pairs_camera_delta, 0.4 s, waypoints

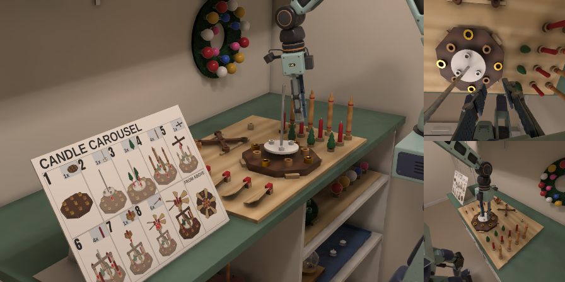R 259 -83 1654, 15 95 29, 31 -32 89, 40. Base. Camera 649, 0 -94 -35

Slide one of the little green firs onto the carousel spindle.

position x=-7 y=+12 z=+135 rotation rx=-0.7 ry=-16.3 rz=-18.6 | base forward=+0 left=+0 turn_left=+0.0
